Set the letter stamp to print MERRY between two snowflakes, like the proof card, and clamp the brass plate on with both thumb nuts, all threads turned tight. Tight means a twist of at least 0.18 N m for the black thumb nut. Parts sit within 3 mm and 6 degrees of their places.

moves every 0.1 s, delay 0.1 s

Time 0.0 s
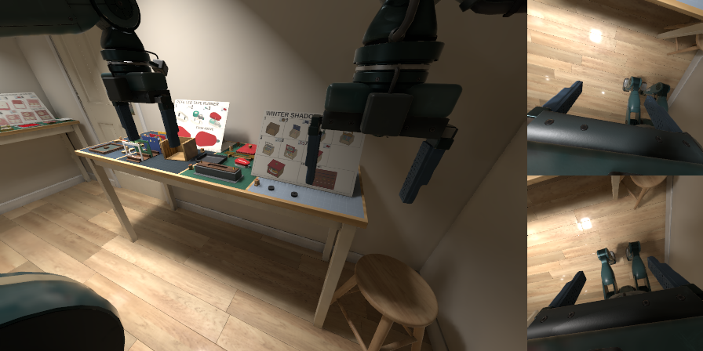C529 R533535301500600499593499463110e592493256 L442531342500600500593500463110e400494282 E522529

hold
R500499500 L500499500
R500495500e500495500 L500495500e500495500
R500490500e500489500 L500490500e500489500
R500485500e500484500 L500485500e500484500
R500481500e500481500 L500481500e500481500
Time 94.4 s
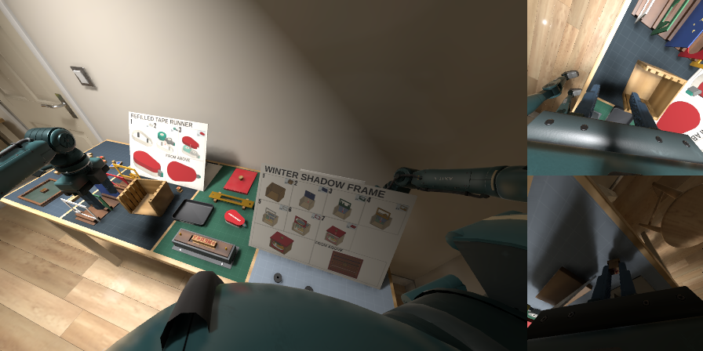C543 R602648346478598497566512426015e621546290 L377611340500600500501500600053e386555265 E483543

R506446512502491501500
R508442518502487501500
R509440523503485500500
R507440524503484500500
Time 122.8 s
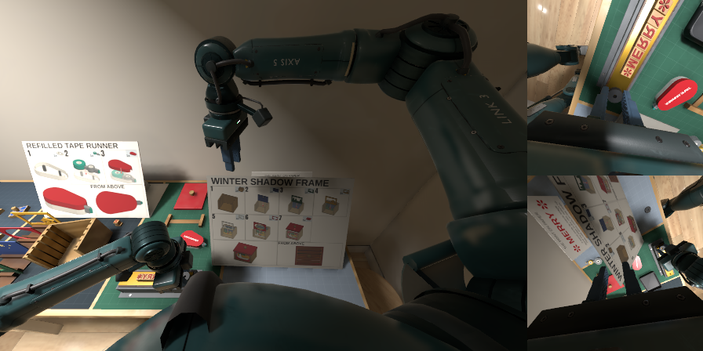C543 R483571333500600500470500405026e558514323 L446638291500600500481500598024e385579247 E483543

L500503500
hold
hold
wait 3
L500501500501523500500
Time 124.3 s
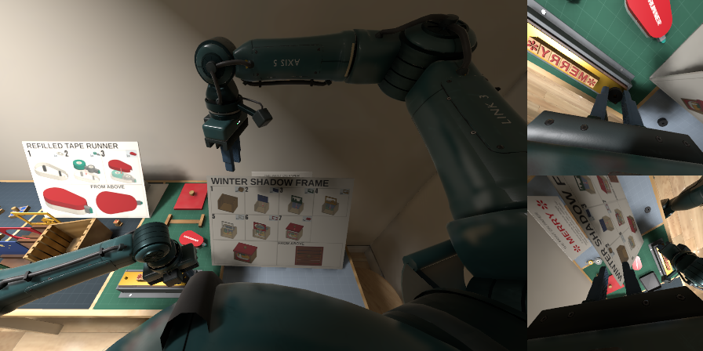C543 R483571333500600500470500405026e558514323 L446639291500600500596500528024e383571252 E483543

L500501500500557500500
L500501500501558500500
L500501500501558500500
L500501500500557500500
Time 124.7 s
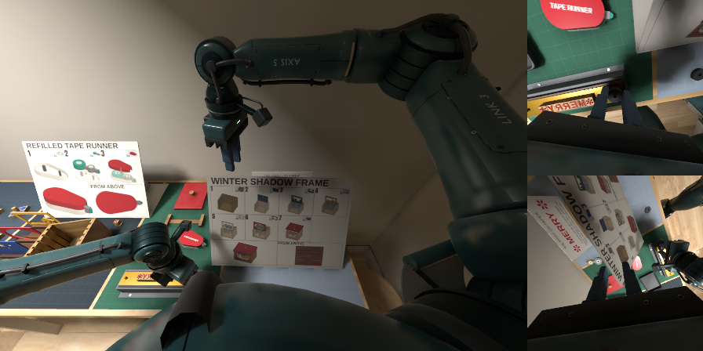C543 R483571333500600500470500405026e558514323 L446639291500600500590500456024e382566255 E483543

L500501500500557501500e501488509
L500501500501557501500
L500501500501558501500
L500501500501558500500e501486508
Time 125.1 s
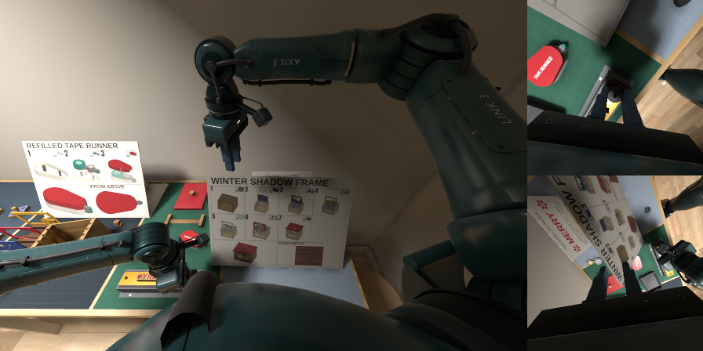C543 R483571333500600500470500405026e558514323 L446639291500600500529500404024e383561258 E483543

L500501500500558500500
L499501500500558500500
L499501500501558500500
L499501500501557501500
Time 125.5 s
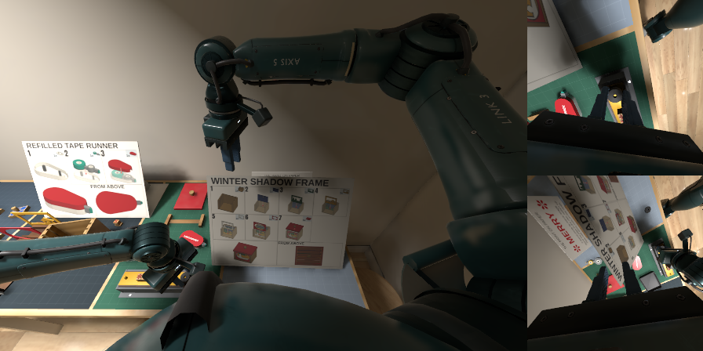C543 R483570333500600500470500405026e558514323 L446639291501600500438500421023e383556261 E483543

L500501500501557501500
L500501500500558500500e504486509
L500501500500558500500
L500501501500557500500
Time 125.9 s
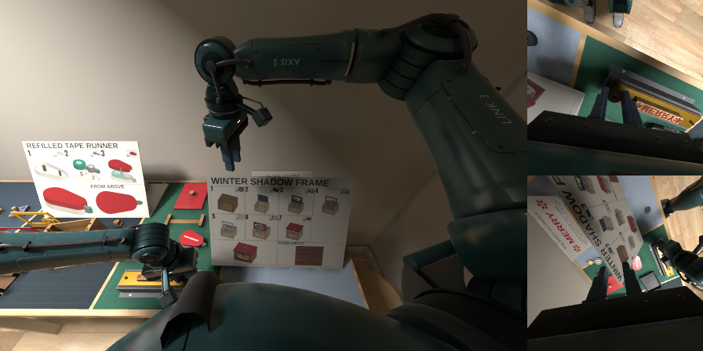C543 R483570333500600500470500405026e558514323 L446639291500600500400500493023e384551264 E483543

L500501501500558500500
L500501501501558500500
L500501501501554500500
L500501501501534500500e505492506
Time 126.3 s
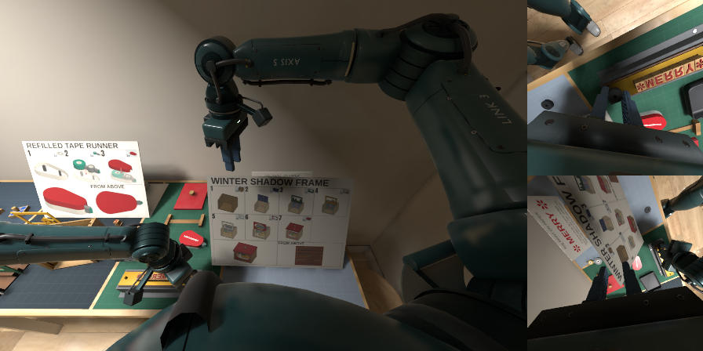C543 R483570333500600500470500405026e558514323 L446639291501600500428500569023e386546267 E483543

L500501500500513500500
hold
hold
L500501500500500500510
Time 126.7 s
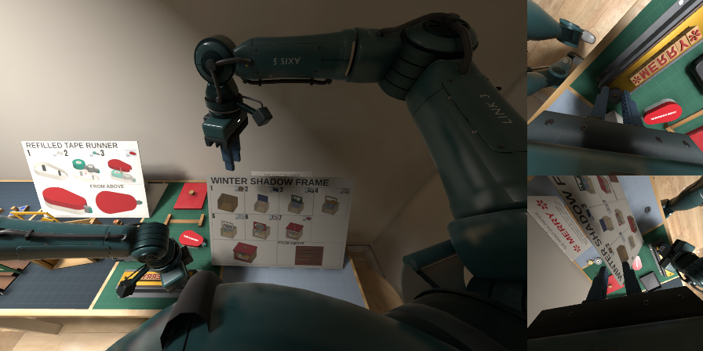C543 R483570333500600500470500405026e558513323 L446639291501600500444500583023e387543269 E483543

L500501500500500500507
hold
hold
L501499501500495500500
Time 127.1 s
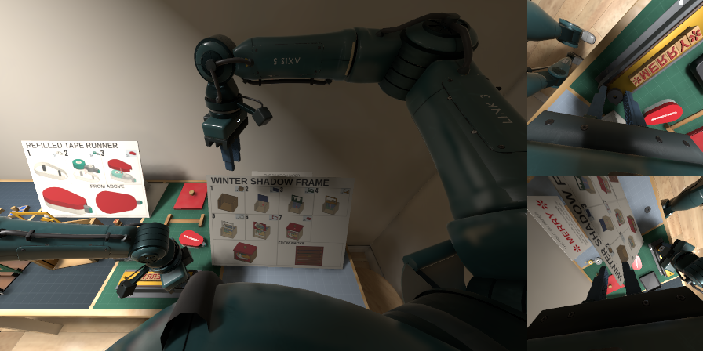C543 R483570333500600500470500405026e558513323 L446639291501600500444500583030e387543269 E483543

L500499501500476500500
L500499500500455500500
L500499499500444500500
L500500500500443500500
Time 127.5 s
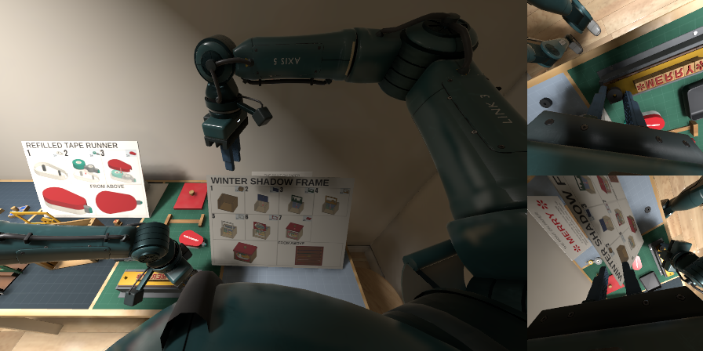C543 R483570333500600500470500405026e558513323 L446639291500600500414500551030e386545267 E483543

L500500500500443500500e497511494
L500500500500442500500
L501500500500442499500
L500501499500442499500
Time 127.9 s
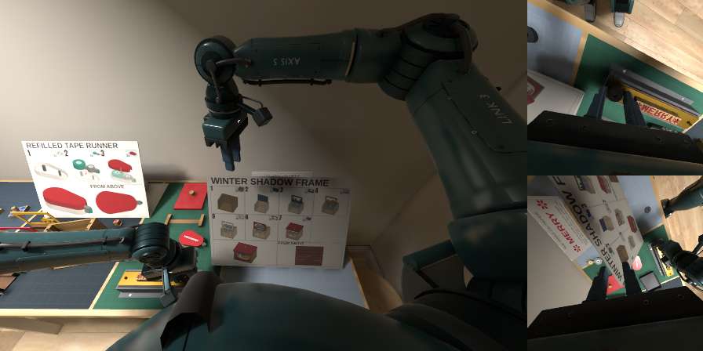C543 R483570333500600500470500405026e558514323 L446639291500600501405500470030e384551264 E483543

L500501500499442500500e498511494
L500500500499442500500
L500500500500443500500
L500500500500442500500
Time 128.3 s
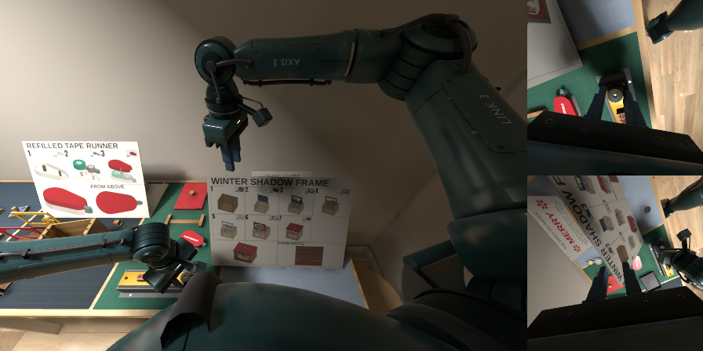C543 R483571333500600500470500405026e558514323 L446639291500600500460500408030e383556261 E483543

L500500500500442500500e499510494
L500500500500442500500
L501500500500443499500
L500500500500442499500
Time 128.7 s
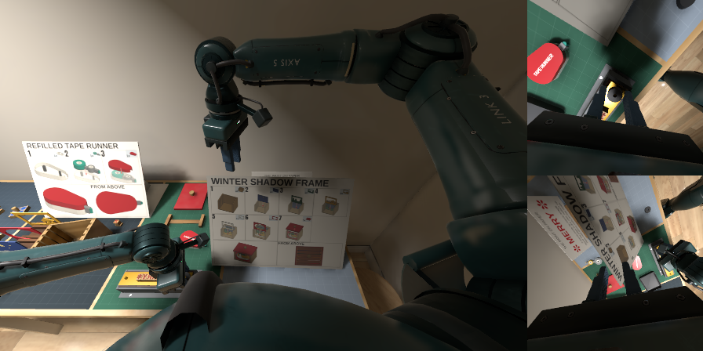C543 R483571333500600500470500405026e558514323 L446639291500600501532501405030e383561258 E483543

L500500500500442500500e500511494
L500501500499442500500
L500500501500442500500
L499500500500442500500e501511493
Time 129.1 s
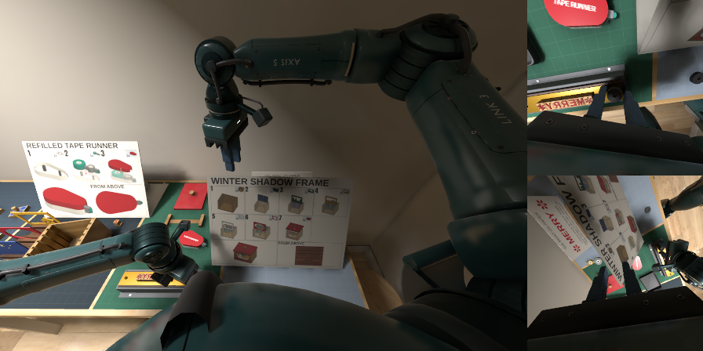C543 R483571333500600500470500405026e558514323 L446639291500600500596500471030e383566255 E483543

L500500500500442499500
L500500500500443499500
L500501500500443500500e502510494
L500500500500442500500
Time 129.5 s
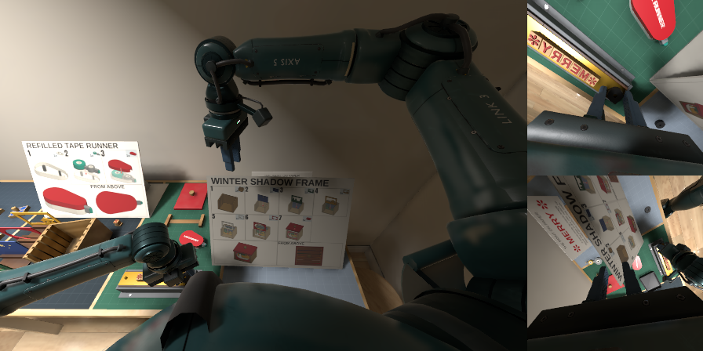C543 R483571333500600500470500405026e558514323 L446639291500600501590499543030e383572252 E483543

L500500500500441500500
L500500499500446499488
L500500500500466500500
L500500500500487500500
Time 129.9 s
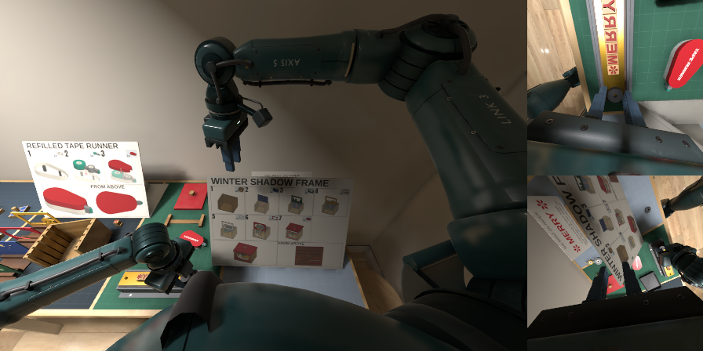C543 R483571333500600500470500405026e558514323 L446639291500600501529499596029e384577248 E483543

hold
L500501500500504500500
L500501500500524500494e498492506
L500501500500545500500
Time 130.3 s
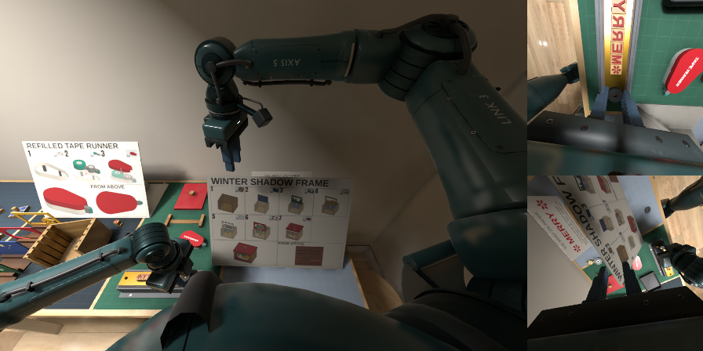C543 R483571333500600500470500405026e558514323 L446639291500600501524499597024e385577248 E483543

L500501500500556500500
L500501500500558500500
L500500500500558500500e499487509
L501500500500558500500
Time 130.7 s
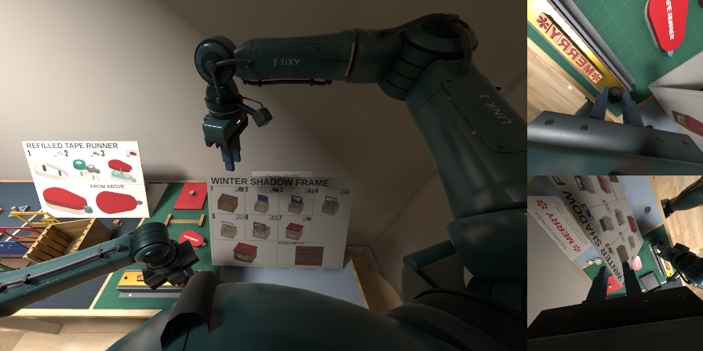C543 R483570333500600500470500405026e558514323 L446639291500600500580499559024e383572251 E483543

L501501500501559500500
L501501500501558500500
L500500500500558501500e499487509
L500500500500558501500
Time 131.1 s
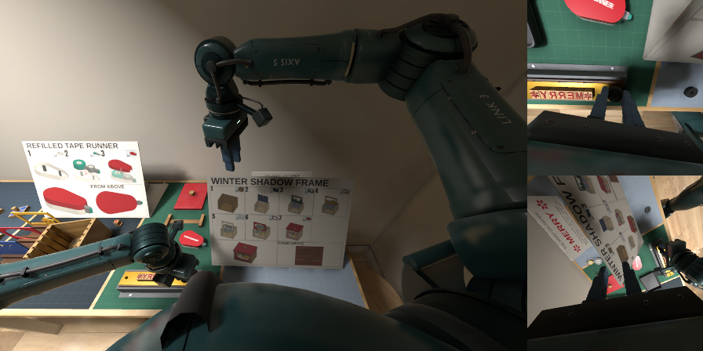C543 R483571333500600500470500405026e558514323 L446639291501600501595500469024e383568254 E483543

L500500500500558501500
L500500500500558500500e500486508
L500500500501558500500
L500500500501558500500
